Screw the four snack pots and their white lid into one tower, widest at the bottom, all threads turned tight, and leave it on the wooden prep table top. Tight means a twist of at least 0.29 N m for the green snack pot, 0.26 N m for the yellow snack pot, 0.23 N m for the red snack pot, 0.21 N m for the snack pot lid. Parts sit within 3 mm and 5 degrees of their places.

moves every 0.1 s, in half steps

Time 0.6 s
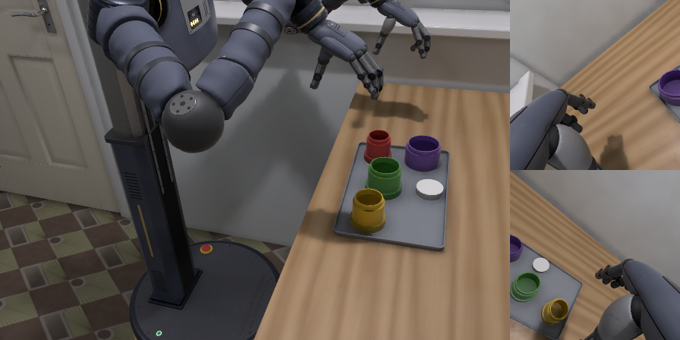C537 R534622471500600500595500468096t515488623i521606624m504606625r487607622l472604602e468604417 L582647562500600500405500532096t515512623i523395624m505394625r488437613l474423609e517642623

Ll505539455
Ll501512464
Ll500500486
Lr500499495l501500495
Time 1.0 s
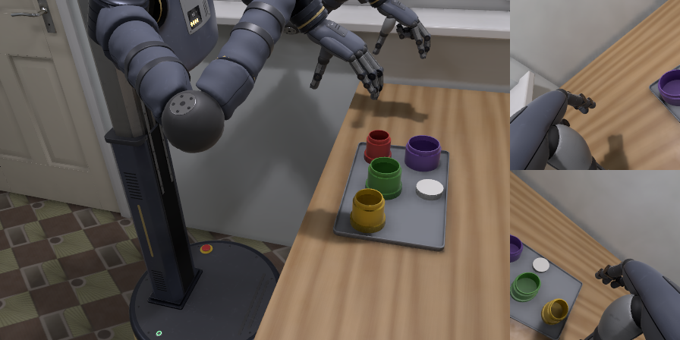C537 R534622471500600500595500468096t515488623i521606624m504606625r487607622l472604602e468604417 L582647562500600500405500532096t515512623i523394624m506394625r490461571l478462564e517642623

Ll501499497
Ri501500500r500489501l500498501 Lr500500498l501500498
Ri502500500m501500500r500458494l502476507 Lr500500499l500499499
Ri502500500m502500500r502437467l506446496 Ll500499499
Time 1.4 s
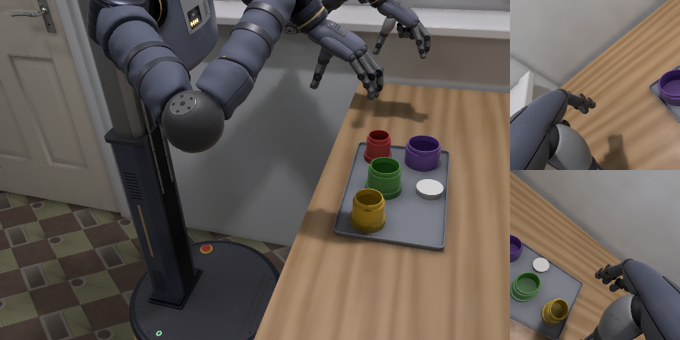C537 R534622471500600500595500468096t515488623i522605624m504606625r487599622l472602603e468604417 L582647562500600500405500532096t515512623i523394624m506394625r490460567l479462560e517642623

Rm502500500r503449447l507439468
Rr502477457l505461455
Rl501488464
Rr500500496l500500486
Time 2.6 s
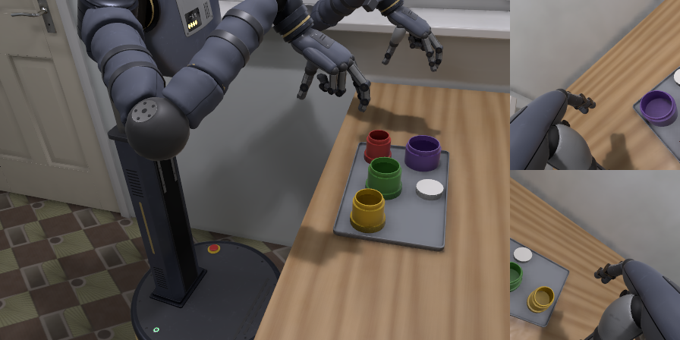C537 R525622458500600500590500456096t515488623i523606624m506606625r490540567l479539560e453604412 L585647541500600500410500544096t515512623i523394624m506394625r490460566l479461560e528642610

B506500435
B507500429
L499498498 B507499425
B508499421
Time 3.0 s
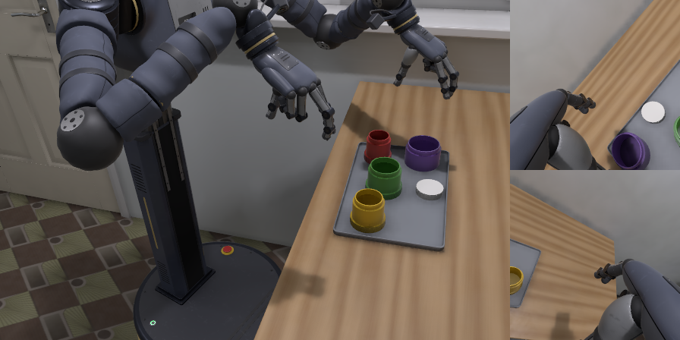C537 R507622439500600500578500438096t515488623i523606624m506606625r490540566l479539560e427604409 L583647507500600500422500562096t515512623i523394624m506394625r490460566l479461560e542642587

R499500499 B508499420
B508499420
B507499421
B507499424
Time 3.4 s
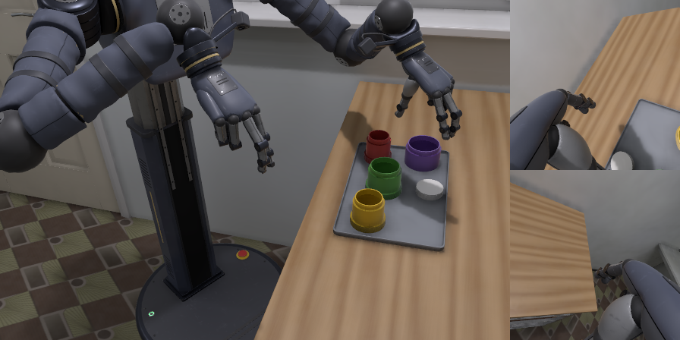C537 R482622422500600500561500421096t515488623i523606624m506606625r490540566l479539560e397604413 L573647470500600500439500579096t515512623i523394624m506394625r490460566l479461560e552642557

B507499429
L499500502 B506499434
B506499440
L501500503 B505500448
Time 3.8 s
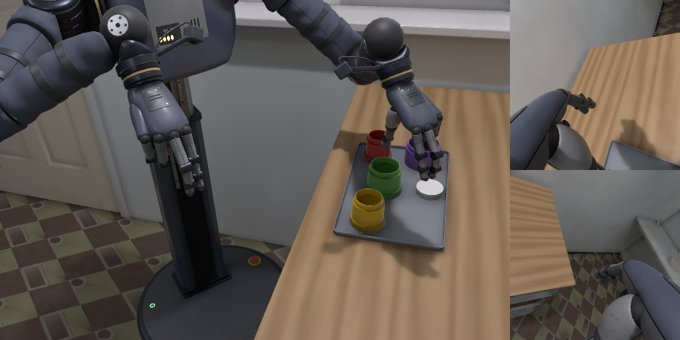C537 R461622414500600500546500411096t515488623i523606624m506606625r490540566l479539560e373604421 L559647445500600500454500589096t515512623i523394624m506394625r490460566l479461560e554642532

B504500458
B503500467
B502500476
R504500501 L503500503 B501500487
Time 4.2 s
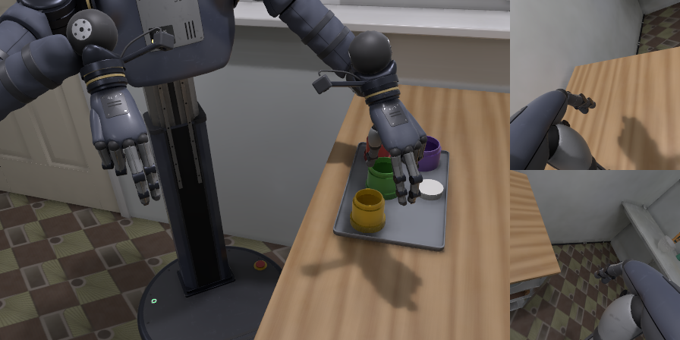C537 R446622410500600500535500406096t515488623i523606624m506606625r490540566l479539560e362604427 L547647430500600500465500594096t515512623i523394624m506394625r490460566l479461560e553642518

hold
hold
L501500502
hold
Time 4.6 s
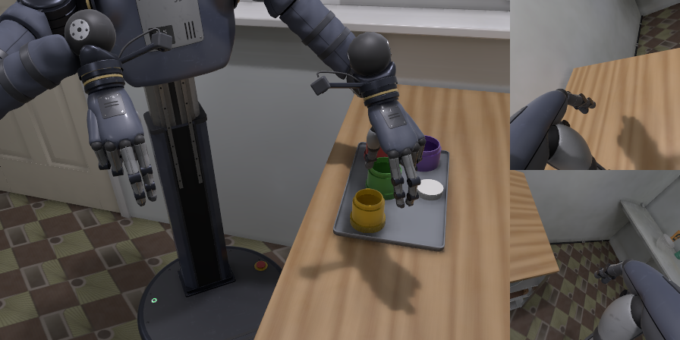C537 R445622410500600500534500406096t515488623i523606624m506606625r490540566l479539560e361604428 L546647428500600500467500594096t515512623i523394624m506394625r490460566l479461560e554642518

hold
hold
E506500
E528500
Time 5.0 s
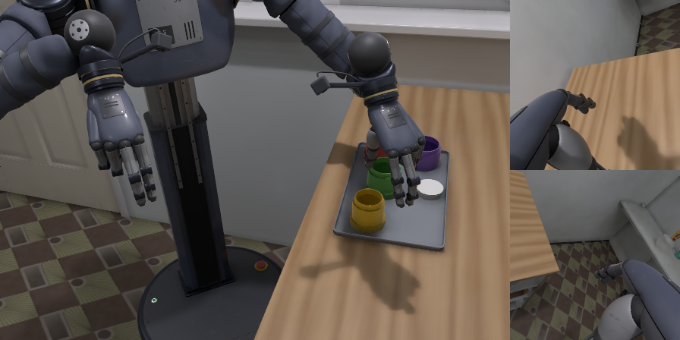C537 R445622410500600500534500406096t515488623i523606624m506606625r490540566l479539560e362604428 L546647429500600500466500594096t515512623i523394624m506394625r490460566l479461560e554642518

E560500
E594500
E618500
E627500
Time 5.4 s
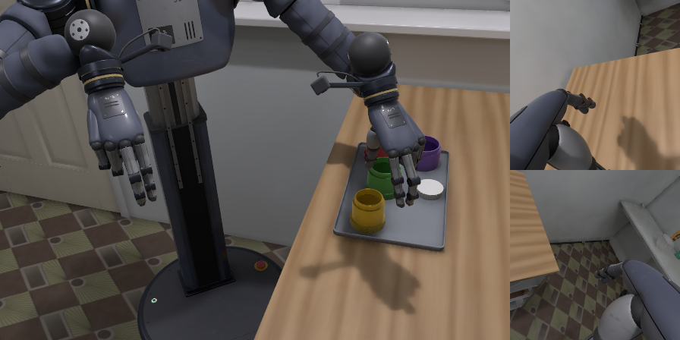C537 R445622410500600500534500406096t515488623i523606624m506606625r490540566l479539560e362604428 L546647429500600500466500594096t515512623i523394624m506394625r490460566l479461560e554642518

E620500
E596500
E561500
hold
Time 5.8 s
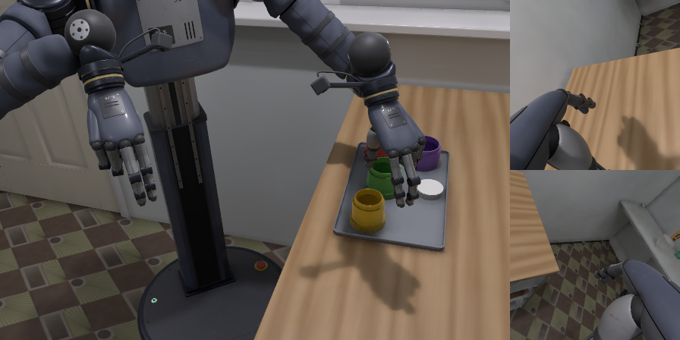C537 R445622410500600500534500406096t515488623i523606624m506606625r490540566l479539560e362604428 L546647429500600500466500594096t515512623i523394624m506394625r490460566l479461560e554642518

hold
hold
hold
hold
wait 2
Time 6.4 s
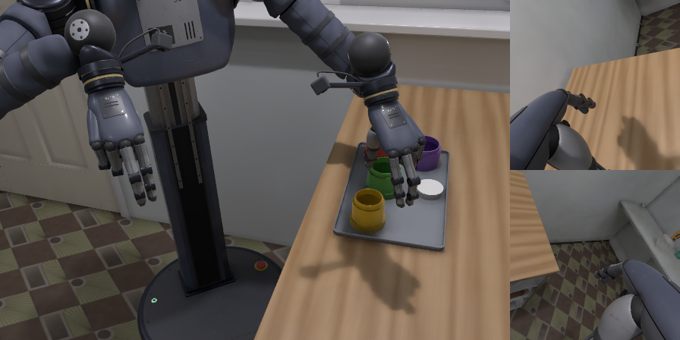C537 R445622410500600500534500406096t515488623i523606624m506606625r490540566l479539560e362604428 L546647429500600500466500594096t515512623i523394624m506394625r490460566l479461560e554642518

L502502503
L505508509501504502500
L508514518501508506500e498510524
L514520529500510509500e495516537
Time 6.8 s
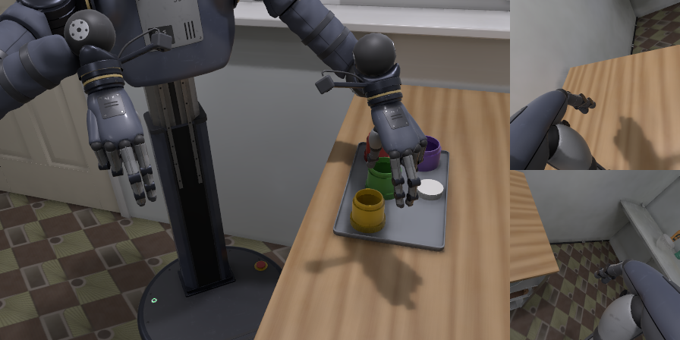C537 R445622410500600500534500406096t515488623i523606624m506606625r490540566l479539560e361604428 L547650431497600501470499595096t515512623i523394624m506394625r490460566l479461560e554642521

L520526539499512510500e494518551
L527528549497516511500e497518564
L532526558494518510500e495516574
L538522564491516509500e493514582
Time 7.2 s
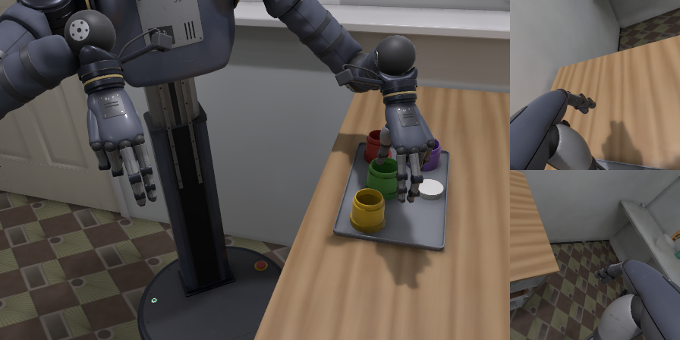C537 R445622410500600500534500406096t515488623i523606624m506606625r490540566l479539560e361604428 L553655442489599498482500598096t515512623i523394624m506394625r490460566l479461560e553646534

L542518571490516506500e491506587
L546510575488516502500e492500592
L547500577484514500500e493492591
L548490574484512495500e493486591
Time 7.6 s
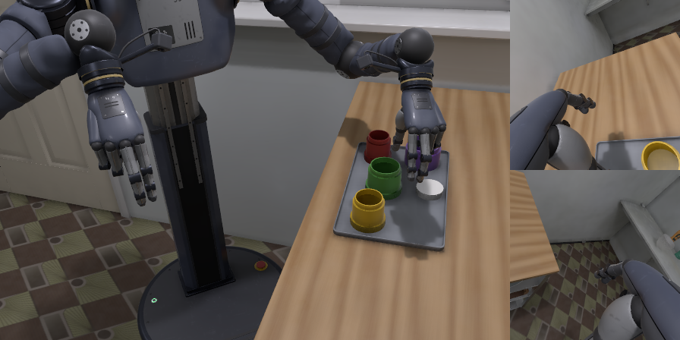C537 R445622410500600500534500406096t515488623i523606624m506606625r490540566l479539560e361604428 L563657458488599489493511599096t515512623i523394624m506394625r490460566l479461560e551647554

L546484570483512491500e494480584
L543476565484512488500e494476576
L538472556486510487500e496474566
L533470548486506487500e497472557
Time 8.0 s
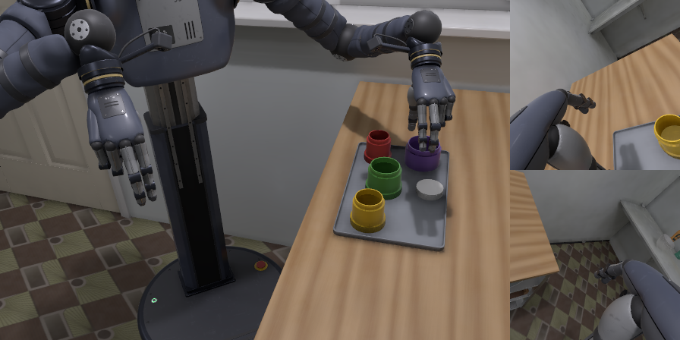C537 R445622410500600500534500406096t515488623i523606624m506606625r490540566l479539560e361604428 L572652470494598479501522598096t515512623i523394624m506394625r490460566l479461560e549642570

L526474538489506488500e497476548
L521478530492504490500e498480533
L514484517496504493500e500484521
L507492508498502497500e501492511
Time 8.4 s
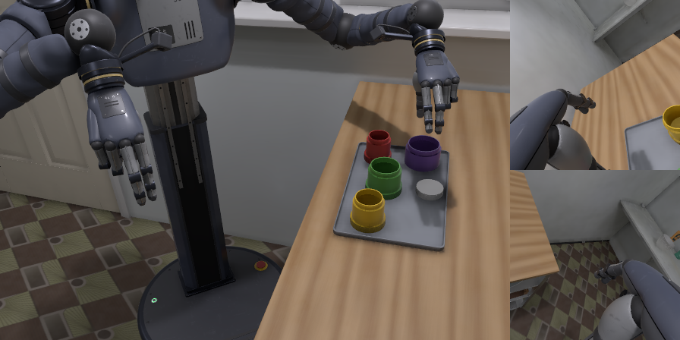C537 R445622410500600500534500406096t515488623i523606624m506606625r490540566l479539560e361604428 L577647476501596472507528596096t515512623i523394624m506394625r490460566l479461560e549637578

hold
hold
hold
hold
L503506510502500499500
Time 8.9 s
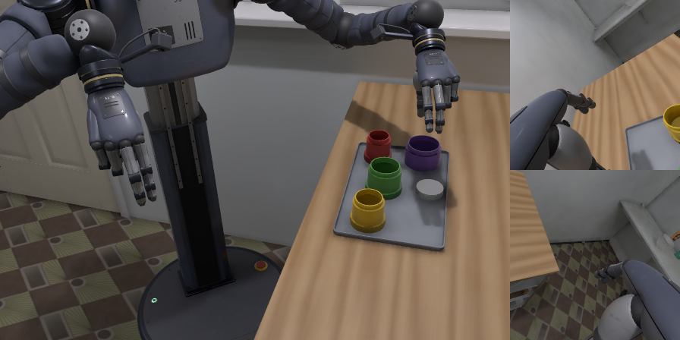C537 R445622410500600500534500406096t515488623i523606624m506606625r490540566l479539560e362604428 L577647476501596472506528596096t515512623i523394624m506394625r490460566l479461560e549637578

L515528531509502500500
L531556563518506499500e491482533
L543576597526510497500e488470548
L545580622529514498500e486464553
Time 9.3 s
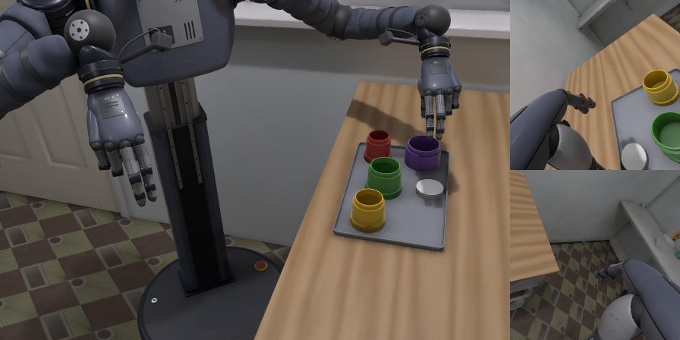C537 R445622410500600500534500406096t515488623i523606624m506606625r490540566l479539560e362604428 L584660493501599486512514598096t515512623i523394624m506394625r490460566l479461560e547634585

L541572626528514501500e486464549
L532554611522512502500e488466541
L519532576514508501500e493474529
L509514536
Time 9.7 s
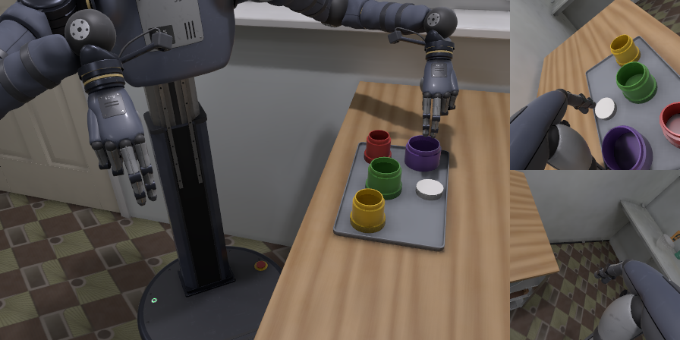C537 R445622410500600500534500406096t515488623i523606624m506606625r490540566l479539560e362604428 L590670514500600499519501598096t515512623i523394624m506394625r490460566l479461560e544627594

L503502510
L500500500502500499500
hold
hold
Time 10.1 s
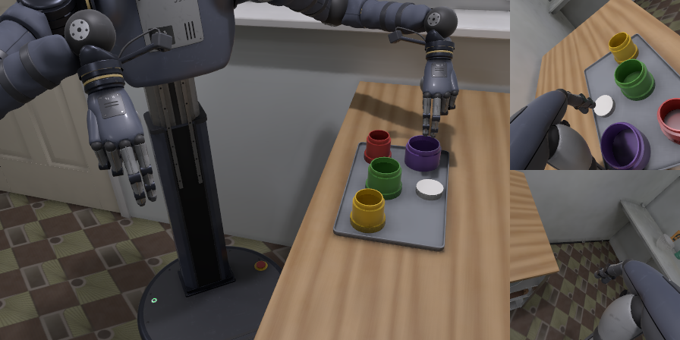C537 R445622410500600500534500406096t515488623i523606624m506606625r490540566l479539560e362604428 L590670514500600500520500598096t515512623i523394624m506394625r490460566l479461560e544627594

R501500502
R506506503504502495500
R513514507509506488500
R522522511515510482500e496512505
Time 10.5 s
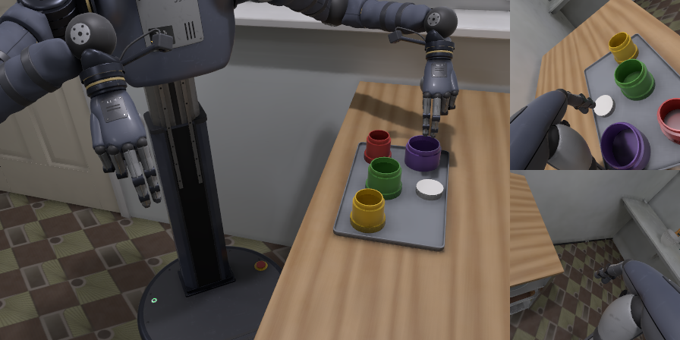C537 R447624411506600505531503405096t515488623i523606624m506606625r490540566l479539560e362605428 L590670514500600500520500598096t515512623i523394624m506394625r490460566l479461560e544627594

R531530515520514475500e497514506
R538536520528518468500e494522510
R544542526537524463500e495530512
R549544530544530460500e492532514
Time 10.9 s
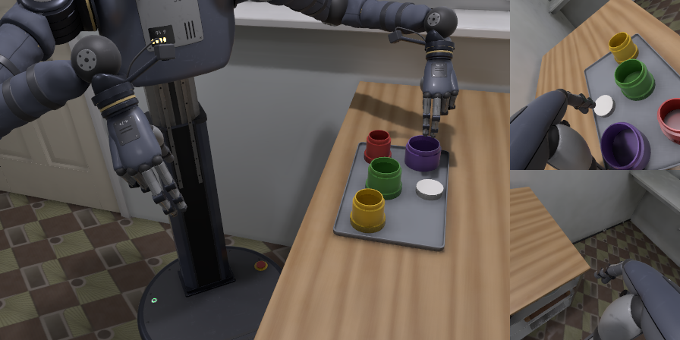C537 R457632417531592525518519404096t515488623i523606624m506606625r490540566l479539560e361610430 L590670514500600500520500598096t515512623i523394624m506394625r490460566l479461560e544627594

R552544533551534456500e492536518
R553540534559540454500e489540522
R552538535566546454500e490542524
R549536535571550456500e490542526
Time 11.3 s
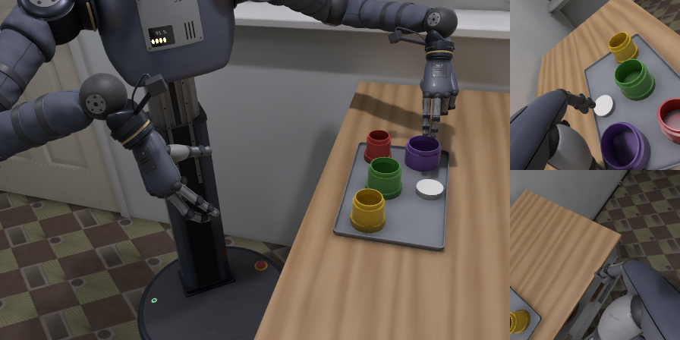C537 R470639425569558543503558418096t515488623i523606624m506606625r490540566l479539560e359618434 L590670514500600500520500598096t515512623i523394624m506394625r490460566l479461560e544627594

R544534530578554459500e486540528
R538532522583556460500e485540531
R530530517587556463500e484540534
R522530511590556468500e484536534
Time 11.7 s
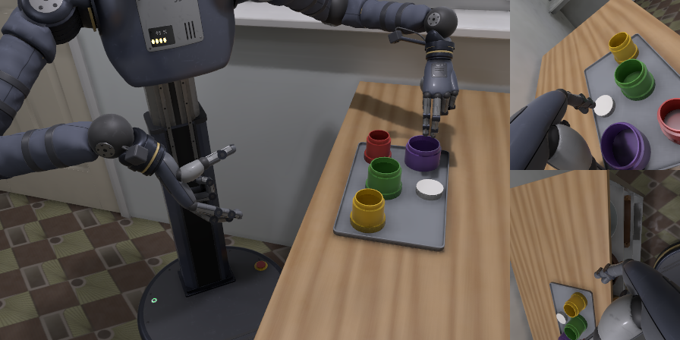C537 R479644429595509530500595469096t515488623i523606624m506606625r490540566l479539560e357627440 L590670514500600500520500598096t515512623i523394624m506394625r490460566l479461560e544627594

R516532505589556471500e486534533
R509534500587554475500e486532533
R503534498581548478500e486528533
R498534497576544480500e488524532
